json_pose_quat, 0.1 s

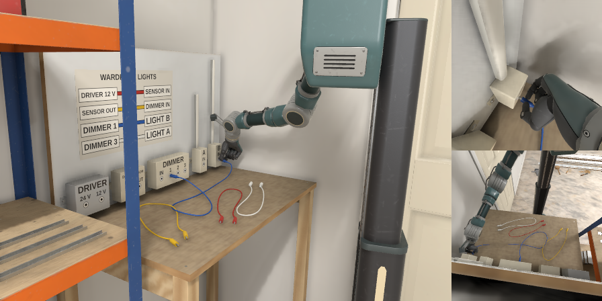R 501 -619 40, 38 9 -92, -17 -97 -17, 0, tips 17 36 108, 19 57 108, 6 45 62, -10 43 56, -22 41 51. Base. Camera 19 924 442, 28 -94 -21, -96 -29 2
{"arm": {"position": [0.501, -0.619, 0.040], "rotation": [0.067, -0.974, 0.100, -0.191], "gripper": 0.000, "thumb": [0.017, 0.036, 0.108], "index": [0.019, 0.057, 0.108], "middle": [0.006, 0.045, 0.062], "ring": [-0.010, 0.043, 0.056], "little": [-0.022, 0.041, 0.051]}, "base": [0.000, 0.000, 0.000]}

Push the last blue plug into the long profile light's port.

{"arm": {"position": [0.494, -0.618, 0.040], "rotation": [0.069, -0.975, 0.090, -0.189], "thumb": [0.020, 0.051, 0.097], "index": [0.022, 0.043, 0.099], "middle": [0.006, 0.045, 0.063], "ring": [-0.010, 0.044, 0.055], "little": [-0.022, 0.042, 0.050]}, "base": [0.000, 0.000, 0.001]}
